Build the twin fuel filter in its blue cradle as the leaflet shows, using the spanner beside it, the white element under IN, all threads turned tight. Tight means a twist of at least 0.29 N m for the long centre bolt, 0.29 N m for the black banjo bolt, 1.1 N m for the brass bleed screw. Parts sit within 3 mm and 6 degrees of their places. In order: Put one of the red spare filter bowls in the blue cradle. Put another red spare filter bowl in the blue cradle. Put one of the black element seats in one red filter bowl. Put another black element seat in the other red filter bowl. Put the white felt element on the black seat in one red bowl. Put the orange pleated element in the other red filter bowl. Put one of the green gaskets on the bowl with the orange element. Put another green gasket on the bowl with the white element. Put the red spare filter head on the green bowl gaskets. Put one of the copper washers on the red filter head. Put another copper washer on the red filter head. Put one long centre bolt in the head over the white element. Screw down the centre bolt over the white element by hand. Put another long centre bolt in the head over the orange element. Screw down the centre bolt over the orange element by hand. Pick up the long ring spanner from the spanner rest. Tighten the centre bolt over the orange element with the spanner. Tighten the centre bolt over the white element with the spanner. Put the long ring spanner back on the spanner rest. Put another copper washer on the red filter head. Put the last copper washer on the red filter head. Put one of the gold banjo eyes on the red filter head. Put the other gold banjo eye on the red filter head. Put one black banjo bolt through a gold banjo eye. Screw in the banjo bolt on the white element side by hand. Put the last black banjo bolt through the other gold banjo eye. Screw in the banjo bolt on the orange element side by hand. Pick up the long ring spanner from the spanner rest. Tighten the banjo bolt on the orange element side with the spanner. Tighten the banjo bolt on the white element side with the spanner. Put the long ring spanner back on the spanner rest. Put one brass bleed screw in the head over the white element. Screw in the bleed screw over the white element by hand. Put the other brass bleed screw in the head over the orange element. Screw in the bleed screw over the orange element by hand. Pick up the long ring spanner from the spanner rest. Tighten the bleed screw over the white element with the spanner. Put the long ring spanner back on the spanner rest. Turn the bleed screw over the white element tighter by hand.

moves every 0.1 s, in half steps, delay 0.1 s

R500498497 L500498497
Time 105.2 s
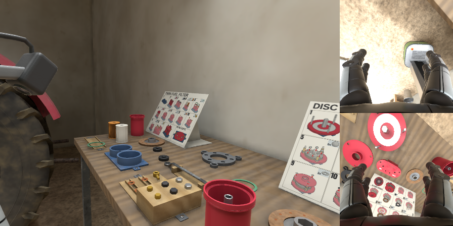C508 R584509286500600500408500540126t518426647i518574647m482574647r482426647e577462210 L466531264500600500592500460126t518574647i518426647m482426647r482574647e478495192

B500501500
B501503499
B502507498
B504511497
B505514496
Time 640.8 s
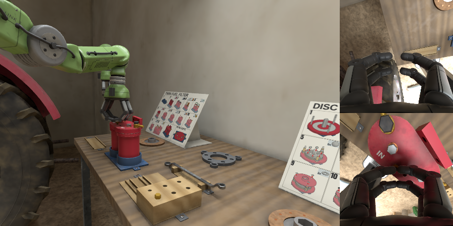C508 R445539443497600493598502480000t518493628i518509629m482506629r482494630e415480376 L406521542500600500533500406015t519515631i518484631m482485631r482516631e371472474

Rr500508496
R492500499498508501500t500502500i500491496m500492496
R491500502491548502500t500502499m500491495r500509495
R488500504487590502500i500490495
R484500509490614503500t500502499i500490495m500490494r500511494
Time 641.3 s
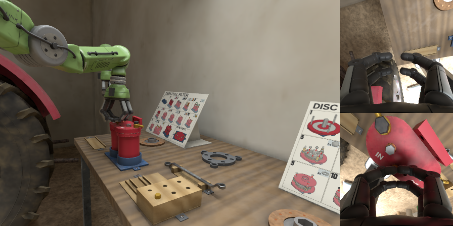C508 R445539443494599491591501458000t518495628i518508629m482506630r482494630e416480379 L406521542500600500533500406015t519515631i518484631m482485631r482516631e371472474

R483500510494618502500i500490495
R484500512498620501500
R487500512501620502500
R489500516501620502500m500489494r500510494
R492500516501620502500t500502499i500490495
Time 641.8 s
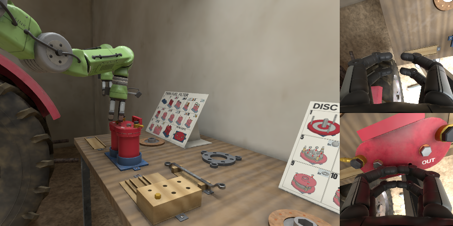C508 R443539447487599499506500400000t518496628i518508629m482506630r482494630e417485377 L406521542500600500533500406015t519515631i518484631m482485631r482516631e371472474

R495500516500620500500
R496500518500620500500m500489494r500511494
R498498517501618502500
R500498517501618502500
R503498518501620502500t500503499
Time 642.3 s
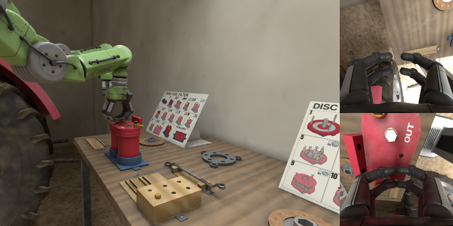C508 R445540449493599512415500447000t518495628i518506628m482506630r482494630e415491374 L406520541500600500533500406015t519515631i518484631m482485631r482516631e371472474

R506498515500620500500
R507500512502620499500t500502500i500495498m500491495r500508495
R510500510502620499500t500498502i500500501m500497498r500503498
R512502506500620500500i500501501
R514504502500622500500t500498502i500502501
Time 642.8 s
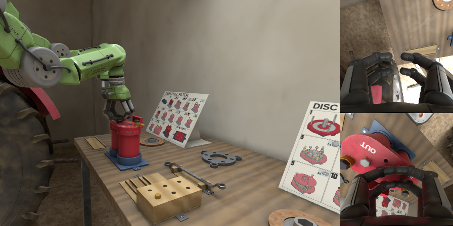C508 R448539449507599512413500550000t518493627i518504628m482506630r482494631e414493374 L405520541500600500533500406015t519515631i518484631m482485631r482516631e371472475

R512504496499622498500m500497498r500503498
R510502490499622498500t500502500i500497499m500494496r500506496
R508500484500620500500t500505499i500493497m500490494r500510494
R507500480502620499500t500505498
R503500478499620498500m500490494r500510494
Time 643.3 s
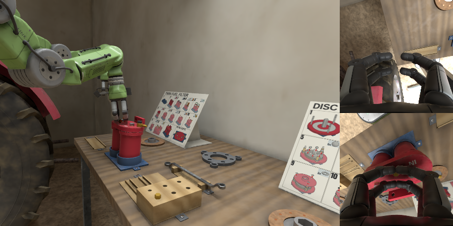C508 R450540448513599500504500600000t518494628i518506628m482506630r482494630e414493378 L405521543500600499533499406015t519515631i518484631m482485631r482516631e371472475

R502500479499614498500
R504500485500574500500t500500499i500497498m500494496r500506496
Rt500496501i500504501m500502499r500498499
Rt500493502i500509502m500508500r500492500
Rt500493502i500511503m500509501r500491501
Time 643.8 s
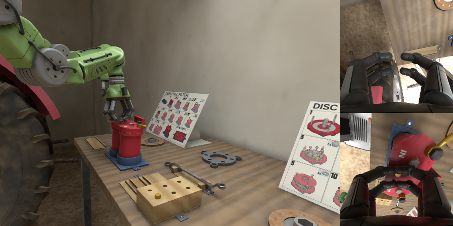C508 R449540445510599492563500577000t518491629i518505627m482507629r482493630e415492379 L405521542500600499533500406015t519515631i518484631m482485631r482516631e371472474

R507500492i500512504r500493501
Ri500512505
R508502494499502498500i500511505
Ri500508504
R503498498i500499500
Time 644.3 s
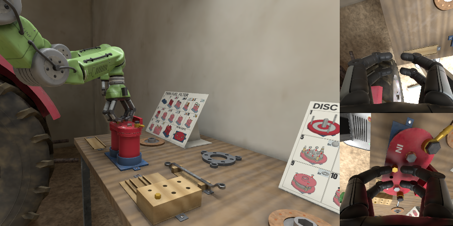C508 R450540444511599491564500577018t518484631i518518631m482515630r482485631e415492379 L406521542500600500533500406015t519515631i518484631m482485631r482516631e371472474

R500498497t500502500i500496499
hold
Rt500503500i500497499
R500498500500492500500
R504498505500452500500
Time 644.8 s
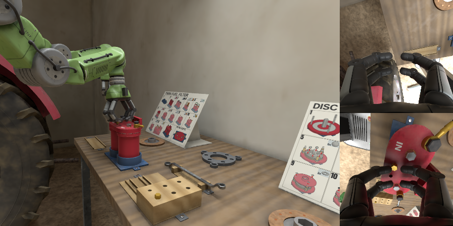C508 R450540444511599491563500577015t518484631i518515631m482515630r482485631e415492379 L405521542500600499533500406015t519515631i518484631m482485631r482516631e371472475

R506498511500408500500t500503499
R505500514502384499500
R504500515503380500500
R498500514500380500500t500502499
R495500514500380500500
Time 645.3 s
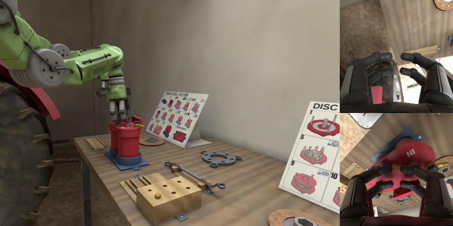C508 R451540448514599503481500598013t518486631i518515631m482515630r482485631e414493376 L405521542500600499533500406015t519515631i518484631m482485631r482516631e371472475

R491500512500380500500
R487498510500380500500
R484498505500380500500t500499500
R483500500500380500500
R483498498501380502500
